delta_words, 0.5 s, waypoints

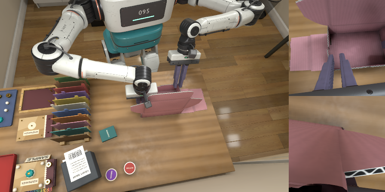R 22 759 297, 0 100 0, -99 0 -13, 9. L 197 682 365, 0 89 -46, -98 -9 -17, 15. Base. Camera 791, 5 91 40, 100 -6 0

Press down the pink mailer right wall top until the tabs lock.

R down 6 near 1 tipaway 0 close 2 L left 90 near 10 tipaway 4 ccw 10 tipleft 26 B500500500
